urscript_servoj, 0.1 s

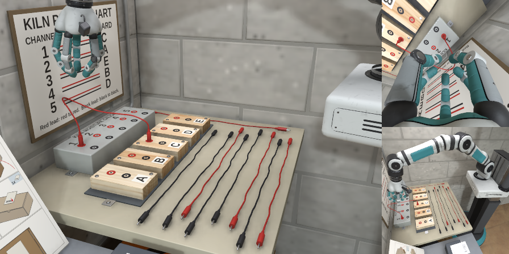R joints -21 48 58 -1 65 22, 741 263 264, 15 4 -99, 99 0 15, 33, tips 0 -24 146, 23 -8 147, 15 20 147, -14 20 147, -24 -8 147. Torso joints 767. Base. Camera 34 858 468, 50 -78 -38, -84 -54 0
servoj([-0.3736, 0.8450, 1.0056, -0.0205, 1.1397, 0.3770])
rq_move(201)
set_thumb([0.000, -0.024, 0.146])
set_index([0.023, -0.008, 0.147])
set_middle([0.015, 0.020, 0.147])
set_ring([-0.014, 0.020, 0.147])
set_little([-0.024, -0.008, 0.147])
set_torso([0.767])
set_base([0.000, 0.000, 0.0000])

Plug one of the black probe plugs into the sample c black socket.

servoj([-0.3077, 0.6983, 1.2262, 0.0293, 1.0735, 0.2239])
set_thumb([0.000, -0.025, 0.146])
set_index([0.023, -0.007, 0.147])
set_base([0.000, 0.000, -0.0002])
